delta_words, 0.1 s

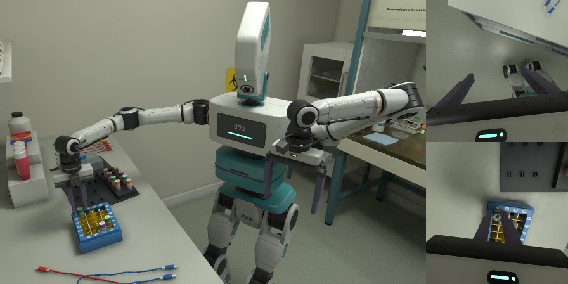R -486 700 945, 0 100 0, 86 0 51, 28. L 227 501 729, 0 100 0, -83 0 56, 128. Base. Camera 781, 1 41 91, 100 -2 0

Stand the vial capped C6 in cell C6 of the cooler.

R up 15 away 6 tipaway 0 L right 0 B500500500
